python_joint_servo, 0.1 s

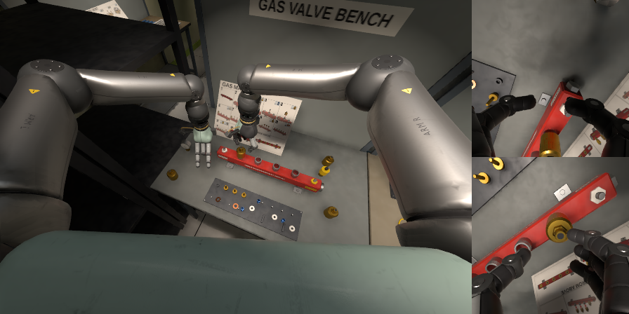R joints 94 8 -108 78 -73 7 121, 564 -19 178, 0 1 -100, 78 63 0, 54, tips 0 -34 144, 23 29 146, 0 38 147, -23 32 146. L joints 93 27 -112 88 -69 2 -30, 561 156 145, 1 -1 -100, 100 -2 1, 32, tips 0 26 129, 23 -103 129, 0 -24 131, -23 -102 129. Torso joints 899. Base. Head 2 57. Camera 127 6 752, 54 2 -84, 4 -100 0
right.servo_j([1.635, 0.146, -1.891, 1.353, -1.274, 0.131, 2.110])
right.gripper.move(0.054)
right.move_thumb(0.000, -0.034, 0.144)
right.move_index(0.023, 0.029, 0.146)
right.move_middle(0.000, 0.038, 0.147)
right.move_ring(-0.023, 0.032, 0.146)
left.servo_j([1.617, 0.470, -1.957, 1.544, -1.197, 0.039, -0.515])
left.gripper.move(0.032)
left.move_thumb(0.000, 0.026, 0.129)
left.move_index(0.023, -0.103, 0.129)
left.move_middle(0.000, -0.024, 0.131)
left.move_ring(-0.023, -0.102, 0.129)
torso.move(0.899)
base.move(0.000, 0.000, 0.000)
head.move(0.043, 0.995)

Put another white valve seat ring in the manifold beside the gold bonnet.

right.servo_j([1.704, 0.262, -1.946, 1.496, -1.238, 0.157, 1.713])
right.gripper.move(0.058)
right.move_thumb(0.000, -0.038, 0.144)
right.move_index(0.023, 0.035, 0.146)
right.move_ring(-0.023, 0.036, 0.147)
left.servo_j([1.573, 0.426, -1.934, 1.668, -1.202, -0.040, -0.371])
left.move_ring(-0.023, -0.102, 0.130)
torso.move(0.900)
